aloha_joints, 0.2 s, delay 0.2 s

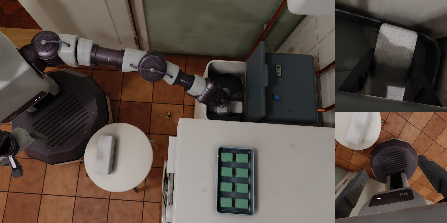R joints 152 19 -101 126 -57 52 -152, 307 -47 802, 0 0 -100, 0 -100 0, 104. L joints 83 46 -123 29 -43 12 -46, 618 661 441, 32 31 -89, 70 -71 0, 60. Torso joints 323. Camera 668 235 1709, -18 15 -97, 66 75 0
[1.452, 0.803, -2.141, 0.511, -0.749, 0.208, -0.801, 0.57, 2.660, 0.327, -1.760, 2.197, -0.988, 0.914, -2.657, 1.00, 0.323]

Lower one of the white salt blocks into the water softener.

[1.446, 0.793, -2.147, 0.486, -0.749, 0.226, -0.804, 0.81, 2.661, 0.329, -1.759, 2.198, -0.988, 0.914, -2.656, 1.00, 0.323]
